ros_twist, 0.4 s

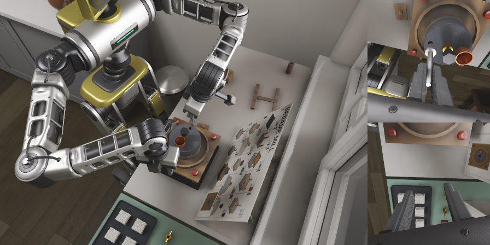R 429 -220 233, 0 0 -100, 89 45 0, 46. L 392 -22 269, -25 -6 -97, 22 -98 0, 9. Base. Camera 716 -427 1033, -36 40 -85, 78 62 -3

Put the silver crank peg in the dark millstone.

right_twist: {linear: {x: 0.000, y: 0.000, z: 0.000}, angular: {x: 0.00, y: 0.00, z: 0.00}}
right_gripper: {position: 0.046}
left_twist: {linear: {x: -0.019, y: -0.005, z: -0.046}, angular: {x: 0.00, y: 0.00, z: 0.00}}
left_gripper: {position: 0.000}
cmd_vel: {linear: {x: 0.000, y: 0.000}, angular: {z: 0.000}}
